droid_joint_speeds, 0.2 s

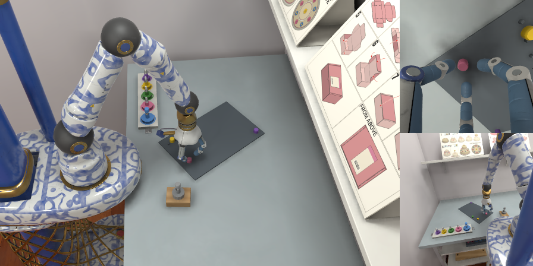R joints -20 26 -5 130 6 24 -49, 393 94 47, 0 0 -100, 50 87 0, 38, tips 0 -27 146, 23 13 146, -23 14 147. Torso joints 554. Base. Camera 337 -819 1220, 7 65 -76, 99 -10 0

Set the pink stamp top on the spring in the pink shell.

[0.03, 0.02, 0.01, -0.01, 0.00, -0.02, -0.03, 0.73, 0.000, 0.000, 0.000, 0.000, 0.000, 0.000, 0.000, 0.000, 0.000, 0.000, 0.000, 0.000, 0.00]
